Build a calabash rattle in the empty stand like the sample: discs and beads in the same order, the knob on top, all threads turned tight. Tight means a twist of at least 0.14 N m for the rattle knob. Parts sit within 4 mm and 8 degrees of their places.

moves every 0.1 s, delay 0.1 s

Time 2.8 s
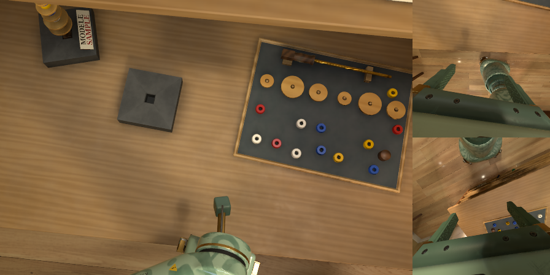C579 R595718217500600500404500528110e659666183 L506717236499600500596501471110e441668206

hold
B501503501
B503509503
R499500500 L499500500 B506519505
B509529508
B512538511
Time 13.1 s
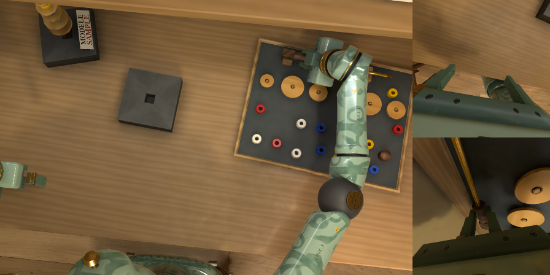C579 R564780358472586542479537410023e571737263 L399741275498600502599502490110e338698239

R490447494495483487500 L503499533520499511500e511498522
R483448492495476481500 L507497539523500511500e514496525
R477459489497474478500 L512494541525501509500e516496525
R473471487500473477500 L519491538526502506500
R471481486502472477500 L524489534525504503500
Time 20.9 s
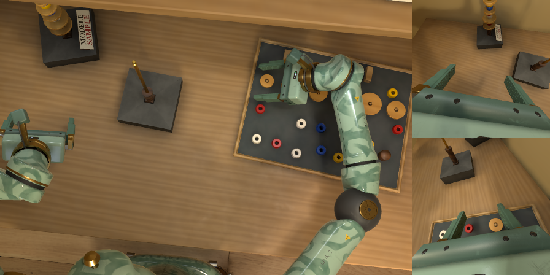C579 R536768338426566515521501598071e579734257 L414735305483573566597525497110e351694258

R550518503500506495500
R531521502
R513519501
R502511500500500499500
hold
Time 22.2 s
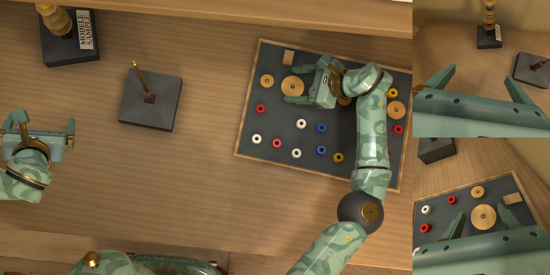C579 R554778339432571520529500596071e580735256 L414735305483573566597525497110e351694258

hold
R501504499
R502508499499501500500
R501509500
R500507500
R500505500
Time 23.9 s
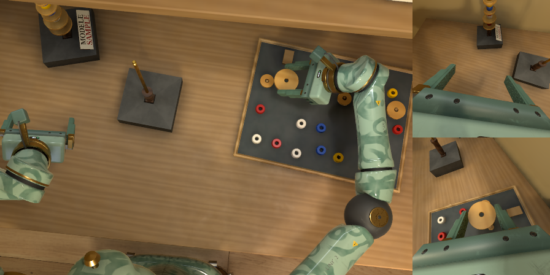C579 R545763338433571521530500596059e583730254 L414735305483573566597525497110e351694258

R444456490
R443456490
R444456491
R444457491
R444457491
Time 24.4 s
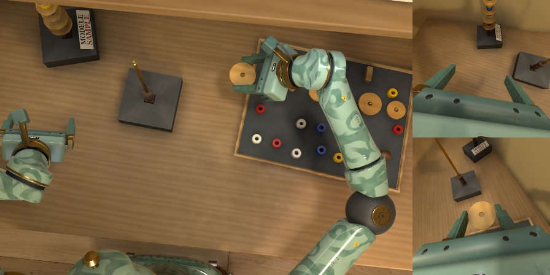C579 R516740333433571520529500596059e581721256 L414735305483573566597525497110e351694258

R444457490
R444456490
R445457491
R448459491
R453464492
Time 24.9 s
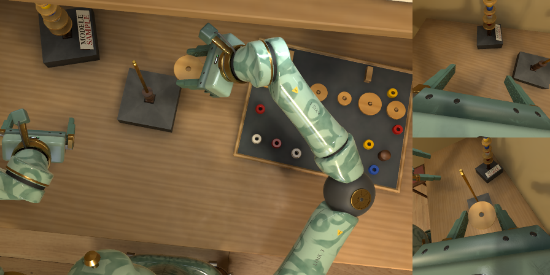C579 R486718329433571520529501596059e567709265 L414735305483573566597525497110e351694258

R465473494501500501500
R479483496
R491491498
hold
hold
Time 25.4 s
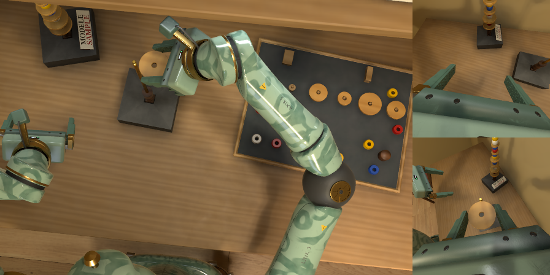C579 R473708327432571521529500596059e556701268 L414735305483573566597525497110e351694258

R500500499
R499500499
R493500502
R486500505
R481500506
R481501506
R486503505
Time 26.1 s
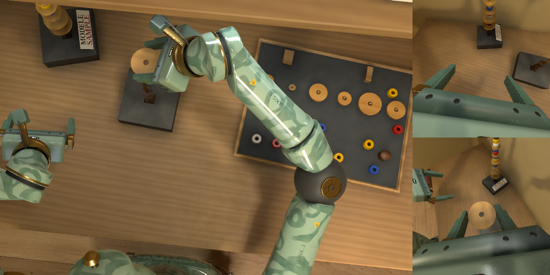C579 R468708328432571520529500596059e551700270 L414735306483573566597525497110e351694258

R491504503
R496502501
hold
R500499499
hold
hold
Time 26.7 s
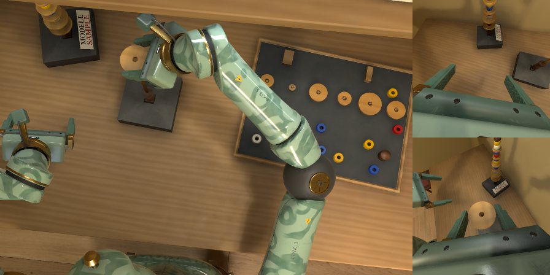C579 R464709330432571521529500596059e547701271 L414735305483573566597525497110e351694258

R498500499
R497501500
hold
R499501499
R499502499
R499505499
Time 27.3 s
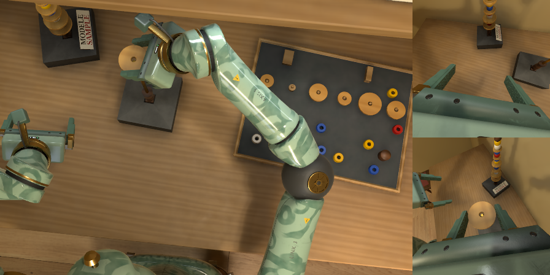C579 R463710330432571521529500596059e546701272 L414735306483573566597525497110e351694258

R500508499
R501511499
R501517499
R500525500
R500535500
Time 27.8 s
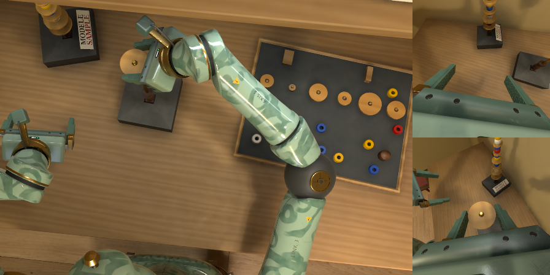C579 R463716330432571521529500596059e548704272 L414735305483573566597525497110e351694258

R500543500
R500549499
R500553499
R500554499
R500553499
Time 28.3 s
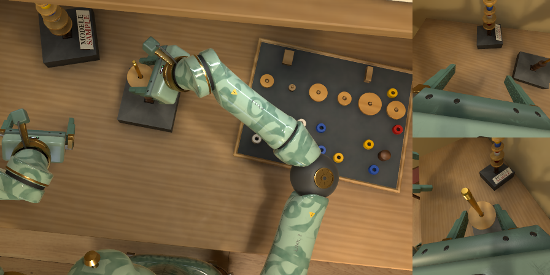C579 R463739330432571521529500596059e554718273 L414735305483573566597525497110e351694258

R501544499
R501533499
R500522499
R500515499
R500508500
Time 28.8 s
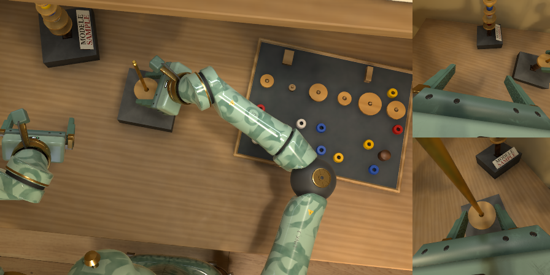C579 R463760330432570521529500596059e556730273 L414735305483573566597525497110e351694258

R500504500
hold
hold
R500500499500500500510
hold
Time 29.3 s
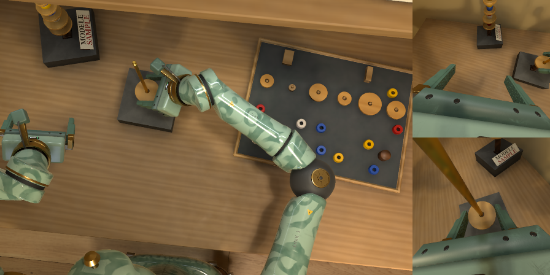C579 R463763330432570521529500596059e556732273 L414735305483573566597525497110e351694258

hold
hold
R502498499
R511495496e510494496
R524493492500500500468
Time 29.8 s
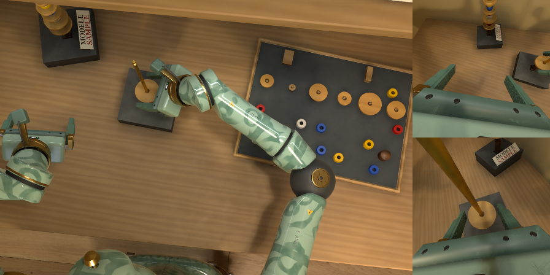C579 R463763330432570521529500596069e556732272 L414735305483573566597525497110e351694258

R542492486
R555494482
R561500479
R562506477
R562509477
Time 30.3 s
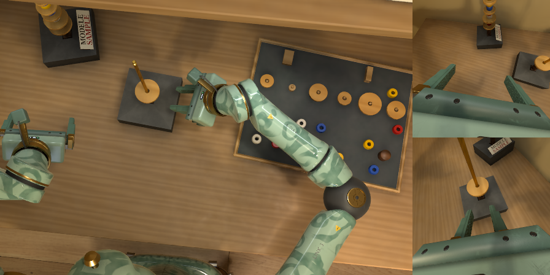C579 R485760323432570521530500595037e575730261 L414735305483573566597525497110e351694258

R563510477
R563510477499499499500
R563510477
R562509477
R561511477
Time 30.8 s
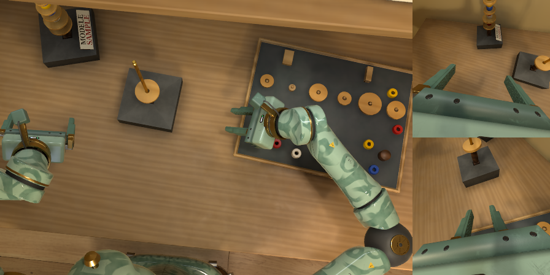C579 R518765311432571521529500596037e594732238 L414735305483573566597525497110e351694258

R553518480
R543525485
R526525491
R510519496
R502510499
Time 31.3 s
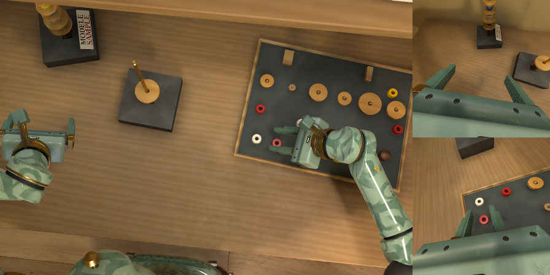C579 R543775302432571520529500596037e601733221 L414735305483573566597525497110e351694258

hold
R500500499
hold
R500500499
R500504499
R501508499501501500500
